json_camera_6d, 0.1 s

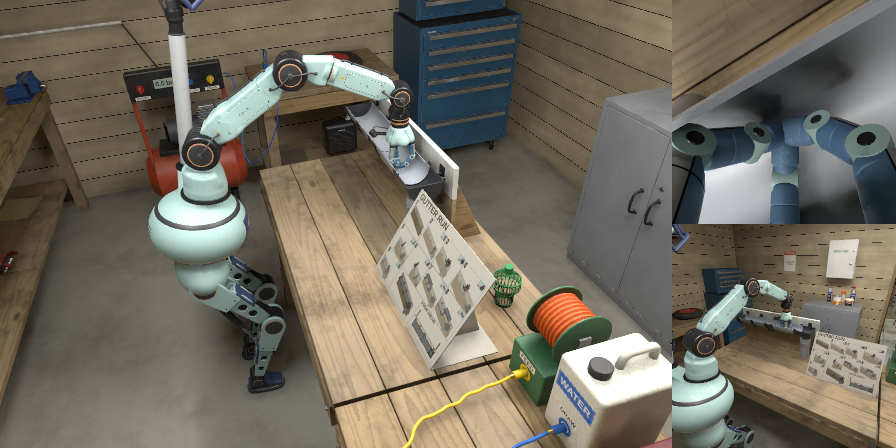R 217 -200 1737, 7 81 58, 70 -46 55, 0, tips 0 -6 141, 6 2 141, -4 3 141. Base. Camera 1068, -6 -81 -58
{"arm": {"position": [0.217, -0.200, 1.737], "rotation": [-0.708, -0.371, 0.601, 0.703, -0.455, 0.547], "gripper": 0.000, "thumb": [0.000, -0.006, 0.141], "index": [0.006, 0.002, 0.141], "middle": [-0.004, 0.003, 0.141]}, "base": [0.000, 0.000, 0.000]}

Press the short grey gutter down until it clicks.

{"arm": {"position": [0.218, -0.209, 1.732], "rotation": [-0.707, -0.377, 0.598, 0.704, -0.455, 0.546], "gripper": 0.004, "thumb": [0.000, -0.005, 0.138], "index": [-0.002, -0.001, 0.134], "middle": [0.003, -0.001, 0.134]}, "base": [0.000, 0.000, 0.000]}
